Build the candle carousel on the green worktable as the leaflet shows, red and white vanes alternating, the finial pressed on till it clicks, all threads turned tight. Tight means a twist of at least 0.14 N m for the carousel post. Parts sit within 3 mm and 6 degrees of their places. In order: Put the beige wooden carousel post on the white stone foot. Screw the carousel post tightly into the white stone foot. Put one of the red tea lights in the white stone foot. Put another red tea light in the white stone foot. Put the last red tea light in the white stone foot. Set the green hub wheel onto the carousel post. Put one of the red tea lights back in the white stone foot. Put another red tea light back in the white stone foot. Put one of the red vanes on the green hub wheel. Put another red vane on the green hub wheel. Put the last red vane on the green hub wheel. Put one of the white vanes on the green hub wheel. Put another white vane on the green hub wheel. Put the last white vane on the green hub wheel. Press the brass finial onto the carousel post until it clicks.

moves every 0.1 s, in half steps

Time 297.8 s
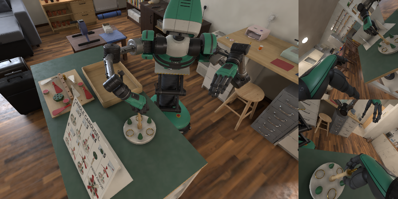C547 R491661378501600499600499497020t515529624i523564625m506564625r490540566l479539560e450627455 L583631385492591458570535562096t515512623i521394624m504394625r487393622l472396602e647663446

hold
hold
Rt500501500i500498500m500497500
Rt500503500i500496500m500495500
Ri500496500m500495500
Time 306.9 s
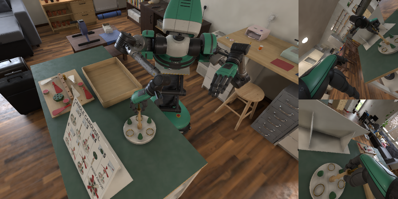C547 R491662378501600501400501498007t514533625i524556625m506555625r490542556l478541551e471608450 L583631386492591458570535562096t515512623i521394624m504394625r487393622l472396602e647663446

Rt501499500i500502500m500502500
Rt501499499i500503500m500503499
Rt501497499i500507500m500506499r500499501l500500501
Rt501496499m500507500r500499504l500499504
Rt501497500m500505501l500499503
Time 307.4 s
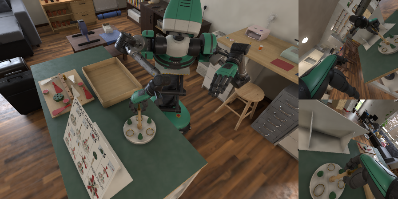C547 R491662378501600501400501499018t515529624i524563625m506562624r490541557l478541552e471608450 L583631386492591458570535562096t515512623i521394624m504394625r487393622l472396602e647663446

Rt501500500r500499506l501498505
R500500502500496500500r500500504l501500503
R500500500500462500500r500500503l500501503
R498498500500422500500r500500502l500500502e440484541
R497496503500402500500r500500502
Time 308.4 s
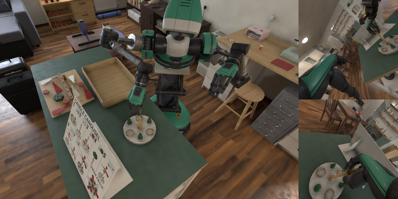C547 R491662378499600501471501404020t515529624i524564625m506564625r490540566l479539559e444612468 L583631386492591458570535562096t515512623i521394624m504394625r487393622l472396602e648663446

R498500500500398498500
R500498500501402498500
R500500498501402498500
R500500498500402498500e497534486
R500500498500400498500
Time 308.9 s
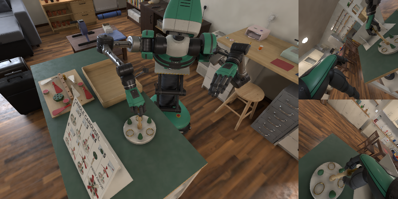C547 R491662378499600500560500420020t515529624i524564625m506564625r490540566l479539560e438623470 L583631386492591458570535562096t515512623i521394624m504394625r487393622l472396602e647663446

R500498500501398498500
R502500500503398497500e545518440
R502500500501398498500
R502498501501428498500
R502500501501468498500
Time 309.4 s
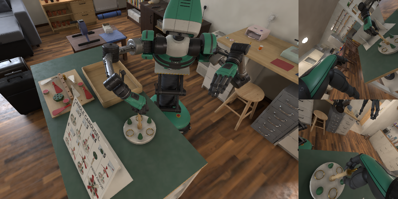C547 R491662378501600499600499493020t515529624i524564625m506564625r490540566l479539560e449627456 L583631385492591458570535562096t515512623i521394624m504394625r487393622l472396602e647663446

hold
hold
hold
hold
Rt500502500i499496500m500497500
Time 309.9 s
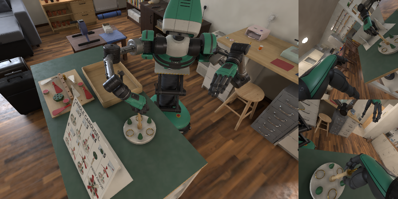C547 R491662378501600499600499497020t515529624i524564625m506564625r490540566l479539560e450628455 L583631386492591458570535562096t515512623i521394624m504394625r487393622l472396602e647663446

Rt500504500i499495500m500495500
Ri500495500
Rt500503500i500495500m500495500
Rt500503500i500495500m500495500
Ri500494500m500495500
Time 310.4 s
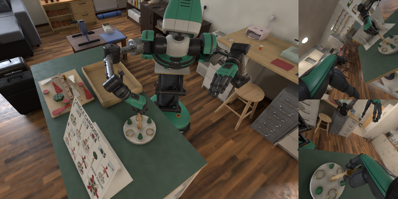C547 R491662378501600499600499497009t515533624i524557626m506557625r490540566l479539560e450628455 L583631386492591458570535562096t515512623i521394624m504394625r487393622l472396602e647663446

Rt499500500i500498500m500499500
Rt500507498i499496498m500498498r500500499l500500499
Rt501514496i498494497m500495497r500500497l500500497
Rt502517494i498492496m500493496l501500497
R500498500500514500500r500500497l501501497
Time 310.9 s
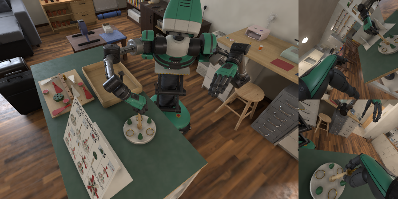C547 R491662378501600499600499495006t515535624i524555625m507556625r490540563l479539557e450628455 L583631386492591458570535562096t515512623i521394624m504394625r487393622l472396602e647663446

R500498500500552502500i498491497m499492497r500500497l501501497e462486540
R498498500500586502500
R499498502498600500500r500500497l500500498
R500498500498602500500e463476558
R500498500498600500500m500492496r500501497l500500498
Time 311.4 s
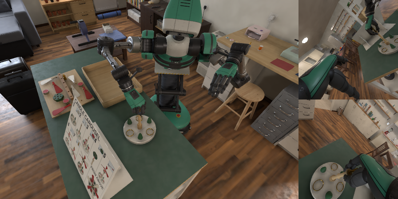C547 R491662378500600500565500424005t515535623i524555626m506555625r490540559l479540553e439624468 L583631386492591458570535562096t515512623i521394624m504394625r487393622l472396602e647663446

R498498500498598500500
R498498500498598500500
R498498500500598500500r500501499l500501499e523456494
R500498500500600500500
R500498498500602502500
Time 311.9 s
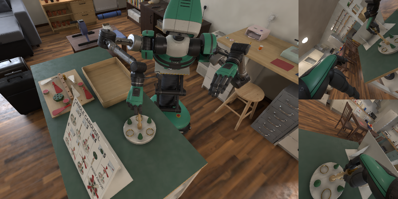C547 R491662378500600501479501402005t515535623i524555626m506555625r490541557l478541552e442614470 L583631386492591458570535562096t515512623i521394624m504394625r487393622l472396602e647663446

R498498499500604502500i497490496r500501499l500501499e565454455
R498498499500604500500
R500498500500604500500
R500498500500602500500e585484444
R500498500500602500500
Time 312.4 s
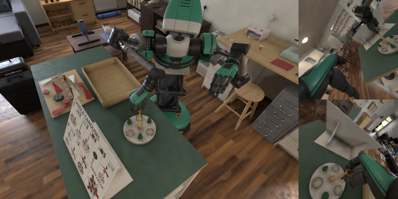C547 R491662378501600501408501462005t515535624i524555625m506554625r490542556l478542551e461606457 L583631386492591458570535562096t515512623i521394624m504394625r487393622l472396602e647663446

R500498500500596500500t502512497i499494498m500495498r500501500
R502498501502560500500t501504499i500498499m500498499
Rt500499500i500501500m500501500r500499500
Ri499502500r500499500
R498498500500500500500t501499500i499502500m500502500
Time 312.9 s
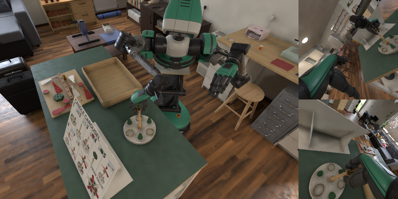C547 R491662378501600502400501497009t515532624i524557625m506556625r490542556l478542551e471608450 L583631386492591458570535562096t515512623i521394624m504394625r487393622l472396602e647663446

R500498500t501499500i500502500m500502500
Rt500496500i500506500m500507500r500500501l500499501
Rt500495500i500507500m500507500r500498503
Rt500497500r500499506l500499504
Rt500501500
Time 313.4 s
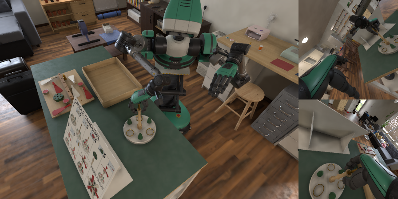C547 R491662378501600502400501497022t515527624i524564625m506564625r491540561l478540554e472607450 L583631386492591458570535562096t515512623i521394624m504394625r487393622l472396602e647663446

R500500500500494498500r500500503l501499506
R500500500500458498500r500500502l501499504e470486522
R498498500500418500500r500500502l501499504
R497498503500402500500l500500502
R499500502500398500500r499500502l500500501e419506555
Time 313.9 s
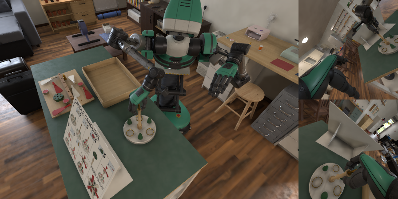C547 R491662378501600502419501441020t515529624i524564625m506564625r490540564l479539559e460606457 L583631386492591458570535562096t515512623i521394624m504394625r487393622l472396602e647663446

R500500502500398500500
R500500502500398500500
R500498500502398500500r500500501e433538547
R500500500502398500500
R500500502500398498500
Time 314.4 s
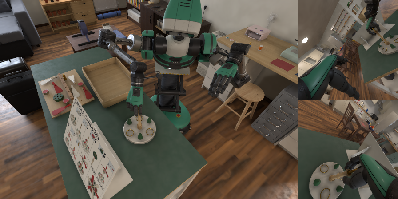C547 R491662378499600501502501400020t515529624i524564625m506564625r490540566l478539559e442614470 L583631386492591458570535562096t515512623i521394624m504394625r487393622l472396602e647663446

R498500500499400496500e467544518
R498500499501402498500
R500500498501404498500
R502500500501402498500
R502500500501398498500e529522452
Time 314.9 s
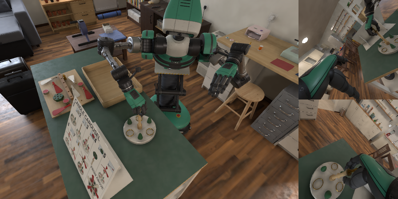C547 R491662378499600500581501441020t515529624i524564625m506564625r490540566l478539559e439624468 L583631386492591458570535562096t515512623i521394624m504394625r487393622l472396602e647663446

R502500500501398498500
R502500500501400498500
R502502501501432498500
R502500501501472498500
hold
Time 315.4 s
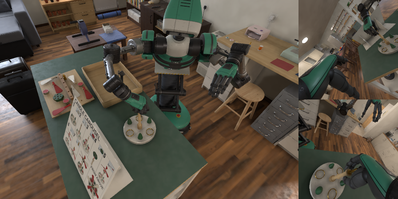C547 R491662378501600499600499497020t515529624i524564625m506564625r490540566l478539559e450627455 L583631385492591458570535562096t515512623i521394624m504394625r487393622l472396602e647663446

hold
hold
hold
Rt500504500i500496500m500496500
Ri500495500m500495500
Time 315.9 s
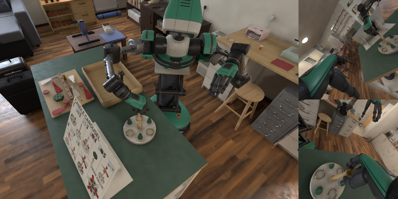C547 R491662378501600499600499496016t515531624i524562625m506562625r490540566l478539559e450627455 L583631386492591458570535562096t515512623i521394624m504394625r487393622l472396602e647663446

Rt500504500i500495500m500495500
Rt500504500i500495500m500495500
Rt500502500i500495500m500495500
Rt500499500i500494500m500495500
Rt500503499i500498499m500499499
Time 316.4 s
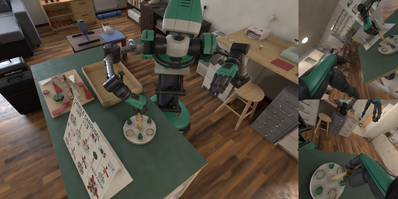C547 R491662378501600499600499496009t515532625i524556626m506556626r490540566l478539559e450627455 L583631386492591458570535562096t515512623i521394624m504394625r487393622l472396602e647663446

Rt501511497i499497498m500497498r500500498l500500499
Rt502518494i498495497m499495496r500500497l501500497
Rt502518494i498493497m499493496r500500497
R500498500500516500500i498492497r500500497l501501497e488494511
R500498500500554502500i498491497m500493497r500500497
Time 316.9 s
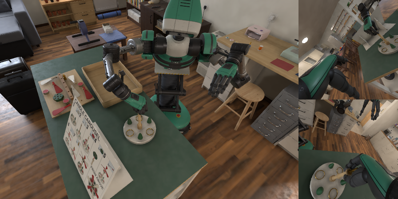C547 R491662378501600500599499486005t515536624i524557625m506555624r490540562l479540556e449627456 L583631386492591458570535562096t515512623i521394624m504394625r487393622l472396602e647663446

R500498502500586502500t502514496i499492497m500494498r500500497l500500498e443484563
R500498502498598500500t501510497i499494498m500496499r500500497l500500498
R500498502498600500500t501512496i498493497m500495498l500501498
R500500500498598500500t502514495i498492497m500494497r500501497l500501498e480470544
R500500500498598500500t503515495i498491497m500493497l500501498
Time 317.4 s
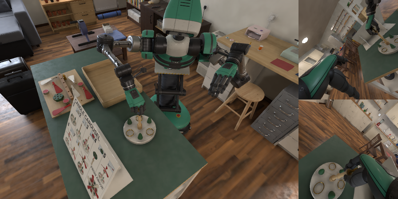C547 R491662378500600500550500414005t514536624i524556625m506556625r490541558l478541552e438622471 L583631386492591458570535562096t515512623i521394624m504394625r487393622l472396602e648663446

R498498500498598500500
R498498500500600502500r500501499l500501499e523456494
R500498498500602502500
R500498498500602502500e554450466
R498498499500602500500r500502499
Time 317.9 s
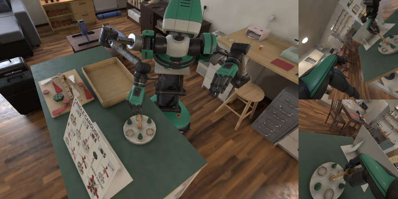C547 R491662378501600501461501408005t515536624i524556625m506555625r490542556l478542551e445610468 L583631386492591458570535562096t515512623i521394624m504394625r487393622l472396602e647663446

R498498499500602502500e575462451
R500498498500600502500
R500498498500600502500e585484444
R500498500500602500500
R500498500502590500500t502511497i499495498m500496498
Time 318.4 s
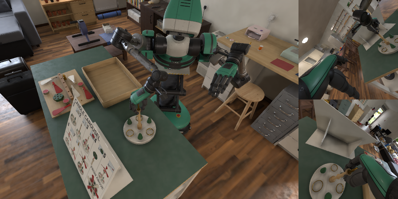C547 R491662378501600501403501477005t515535624i524556625m506555625r490543556l478542551e466605455 L583631386492591458570535562096t515512623i521394624m504394625r487393622l472396602e647663446

R500500500502550500500t500503499i500499499m500499499
R500498502502516500500t500499500i500501500m500501500
Rt501499500i500502500m500501500
R500500500t501500499i500503500m500502500
Rt501499499i500503500m500503500
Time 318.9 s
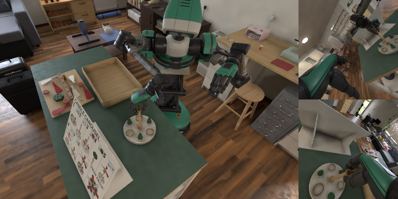C547 R491662378501600502400501491011t514531624i524558625m506557625r490543556l478542551e471606451 L583631386492591458570535562096t515512623i521394624m504394625r487393622l472396602e647663446

Rt501496499i500506500m500507500r500499502l500499501
Rt501496500r500496504l500500503
Rm500504500r500499505l500499504
Rt500501500r500499503
R500498500500488500500t500501500r499501504l501497504e494492508
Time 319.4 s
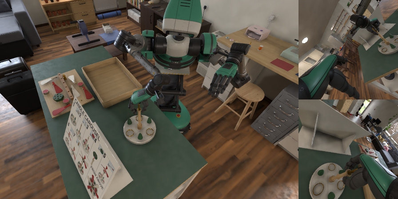C547 R491662378501600502401501490020t515528624i524564625m506564625r490541561l478540555e471606451 L583631386492591458570535562096t515512623i521394624m504394625r487393622l472396602e647663446

R498498500500450500500l501498503
R498498500500416500500r500501503l501499503e433490545
R499500502500402498500r500500502
R499498502500400498500e419510555
R500498502500400500500r500499501l500500501
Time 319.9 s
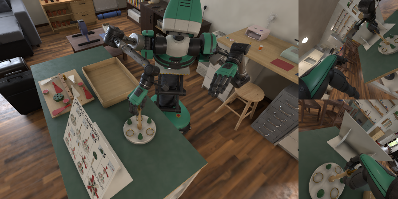C547 R491662378500600502438501421020t515529624i524564625m506564625r490541565l479539559e455606462 L583631386492591458570535562096t515512623i521394624m504394625r487393622l472396602e647663446

R500500502500400500500r500499501
R500500500502400500500e437542544
R498498500501400498500
R500500500500398498500
R500500500500400498500e475540508
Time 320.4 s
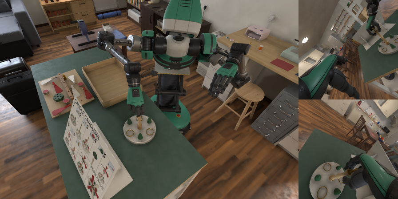C547 R491662378498600501527501404020t515529624i524564625m506564625r490540566l479539560e439617472 L583631386492591458570535562096t515512623i521394624m504394625r487393622l472396602e647663446

R498500500501402498500
R500498500501404496500
R500500500501402496500
R501500498501400498500e534522446
R501500498501400498500
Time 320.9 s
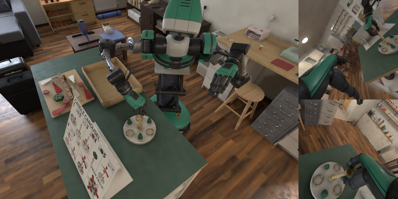C547 R490662378499600499593500463020t515529624i524564625m506564625r490540566l479539560e442625464 L583631386492591458570535562096t515512623i521394624m504394625r487393622l472396602e647663446

R502500500501408498500
R502500501501444498500
hold
hold
hold
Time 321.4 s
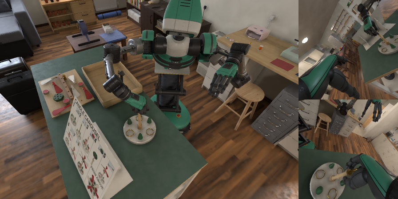C547 R491662378501600499600499496020t515529624i524564625m506564625r490540566l479539560e450627455 L583631386492591458570535562096t515512623i521394624m504394625r487393622l472396602e647663446

hold
Rt500499500
Rt500503500i499496500m500496500
hold
Ri500496500m500496500
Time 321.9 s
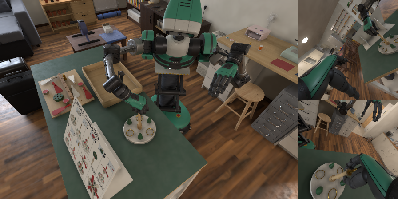C547 R491662378501600499600499496014t515531624i523560625m506560625r490540566l479539560e450627455 L583631386492591458570535562096t515512623i521394624m504394625r487393622l472396602e647663446

Rt500503500i500496500m500495500
Ri500496500
Rt500503500i500496500m500495500
Rt500499500i500499500m500499500
Rt500506499i499498499m500497499r500500499l500500499
Rt501513496i499495498m499495497r500500497l501500497
Rt502516495i498493497m499493496
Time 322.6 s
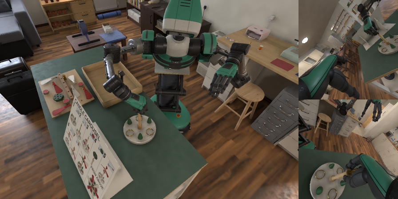C547 R491662378501600499600499496007t515534624i524557625m506556625r490540564l479539558e450627455 L583631386492591458570535562096t515512623i521394624m504394625r487393622l472396602e647663446

R500500500500526500500r500500497l501501497e480492519
R500498502500566500500t501515495i498491497m500493497r500500497l501501497
R499498502498590500500e444486565
R499498502498596500500r500500497l500500498
R500498502498598500500l500500498e470468555
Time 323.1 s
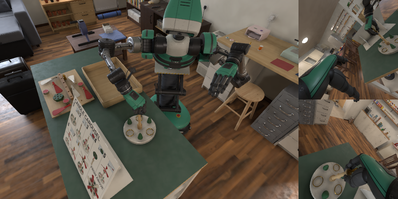C547 R491662378500600500581500441005t515535624i524557625m506555625r490540560l479540554e440624467 L583631386492590458570535562096t515512623i521394624m504394625r487393622l472396602e648662446

R500500500500600500500r500501497l500500498
R498500500500600502500
R498498500499600502500
R498498500499600502500t503514495r500501499l500501499e529454491
R498498499500600502500
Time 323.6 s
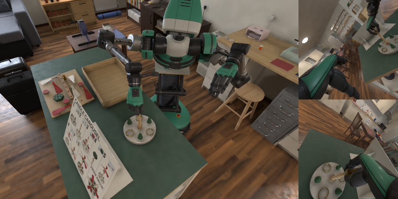C547 R491662378500600500502500400005t512536623i524556625m507556625r490541557l479540552e441614472 L583631386492591458570535562096t515512623i521394624m504394625r487393622l472396602e647663446

R498498499500600502500t506514496r500501499l500501499e548470460
R500498498499600502500
R500496500498600500500t509514495i498490496m499496498r499501499l500501499
R502496500500598500500t509515495m500499500e579476446
R505498497502598500500t510514495m500498499
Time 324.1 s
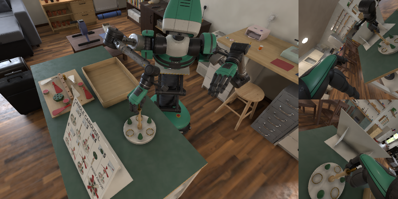C547 R490663379501600501421501439001t511537623i524556625m506550622r490543556l478542551e456607460 L583631386492591458570535562096t515512623i521394624m504394625r487393622l472396602e647663446

R505498497502598500500t509512496e592490445
R505498497502574500500t504505499i499496499m500499500
R503498497502534500500t499499500i500501500m500501500
R501500498502508500500t499498500i500503500
Rt501498500i500504500m500502500
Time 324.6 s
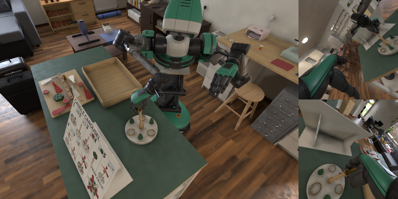C547 R491662379501600501401501486003t508534623i524555625m506550622r490543556l478542550e469606452 L583631386492591458570535562096t515512623i521394624m504394625r487393622l472396602e647663446

Rt503499500i500504500m500503500
Rt504499500i501504500m500504500
Rt507492501i500510501m500514502r500499502l500499501
Rt510489501i500511501m500516502r500498506l501498505
Rt511490501m500513502r500499505l501499504
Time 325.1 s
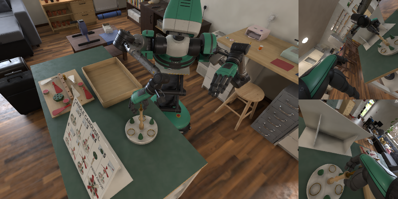C547 R491662378500600501401500486028t512522624i524567625m506564624r490541558l478540552e469606452 L583631386492591458570535562096t515512623i521394624m504394625r487393622l472396602e647663446

Rt508494500i500504500l501499506
Rt502499500m500503501r500500502
Rt498504500r500500502l500499504
R500500500500474500500t497505500r500500502l500500502
R498500500500434500500r500500502e449490535
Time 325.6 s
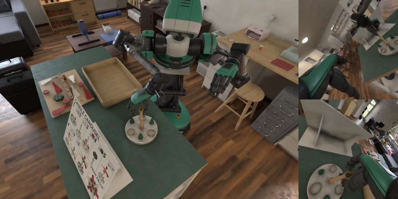C547 R491663378501600502402501479035t516521624i524571626m506571625r490541563l478539559e468606453 L583631386492591458570535562096t515512623i521394624m504394625r487393622l472396602e647663446

R498498500502408500500t499502500r500500502
R499498502502400500500e421506554
R499500502500398498500r500499501
R500500502500398498500r500499501
R500500502500400500500e433538547
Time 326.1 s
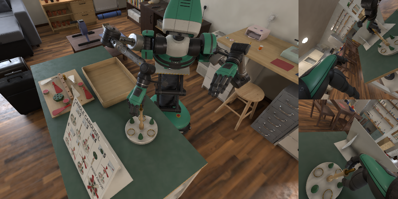C547 R491662378500600502457501410033t515523624i524571626m506571625r490540566l478539559e447609466 L583631386492591458570535562096t515512623i521394624m504394625r487393622l472396602e647663446

R500500502500400500500
R500498500500426498500
R498498499500466498500
hold
hold
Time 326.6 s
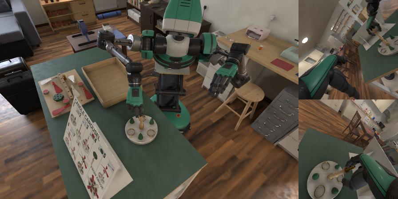C547 R491662378499600500508501400033t515523624i524571626m506571625r490540566l478539559e440616472 L583631386492591458570535562096t515512623i521394624m504394625r487393622l472396602e647663446

R500500502500500498500
hold
R500498500
R504494499
R508492500
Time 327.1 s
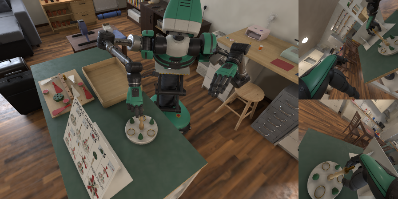C547 R491662378500600500508500400033t515523624i524571626m506571625r490540566l478539559e440616472 L583631386492591458570535562096t515512623i521394624m504394625r487393622l472396602e647663446

R511488502
R511484502500500498500
R510486500
R508490500
hold
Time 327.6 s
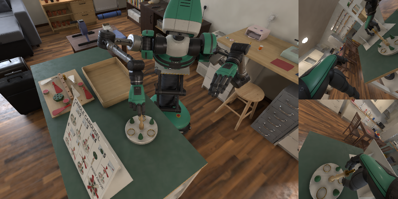C547 R494659378501600500508500400033t515523624i524571626m506571625r490540566l478539559e441615471 L583631386492591458570535562096t515512623i521394624m504394625r487393622l472396602e647663446

hold
Rt500503500i500496500m500496500
Rt500504500i500494500m500495500
R500498500t500504500i500494500m500495500
Rt499504500i500494500m500495500
